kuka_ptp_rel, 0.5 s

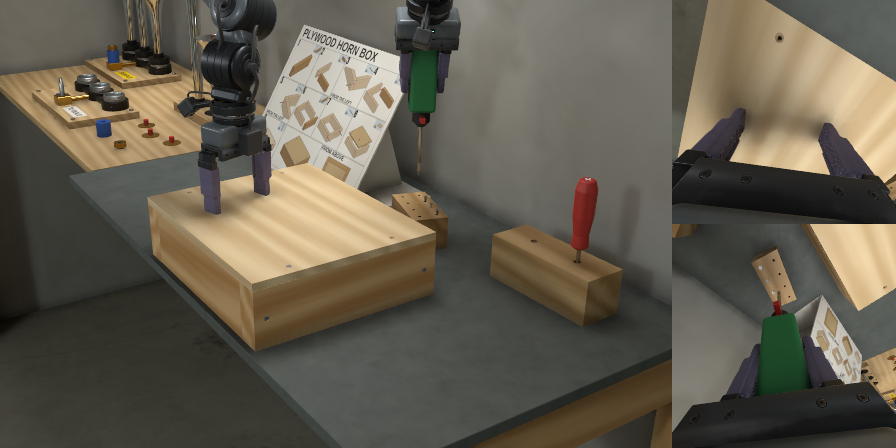R joints 77 26 -101 67 -51 0 78, 622 -133 268, 20 27 -94, -79 61 1, 46. L joints 60 1 -112 77 -61 -25 86, 330 -31 113, 0 0 -100, 98 18 0, 94. Torso joints 748. Base. Camera -329 -1126 612, 57 72 -40, 79 -62 0

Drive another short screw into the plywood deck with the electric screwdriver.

R: PTP_REL {A1 -2.43, A2 -5.38, A3 0.31, A4 -9.63, A5 1.52, A6 0.10, A7 1.35}
R: GRIP(36.5)
L: PTP_REL {A1 0.02, A2 -0.01, A3 0.01, A4 -0.05, A5 0.01, A6 0.02, A7 -0.04}
